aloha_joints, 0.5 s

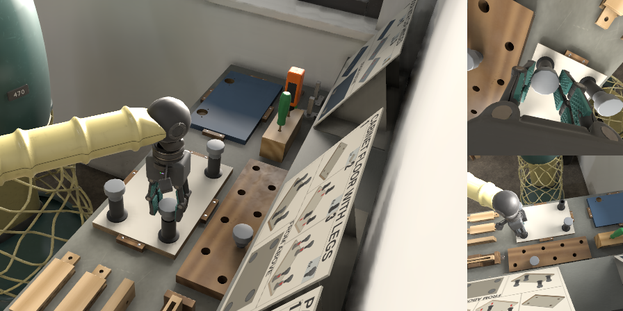R joints 100 28 85 97 98 88 -44, 749 -2 118, 1 0 -100, -92 -39 -1, 45. Torso joints 548. Camera 1275 -551 894, -43 64 -63, 79 61 9
[1.748, 0.493, 1.480, 1.701, 1.717, 1.543, -0.767, 0.41, 0.548]

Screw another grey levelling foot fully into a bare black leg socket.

[1.782, 0.491, 1.436, 1.702, 1.746, 1.507, 0.231, 0.32, 0.547]
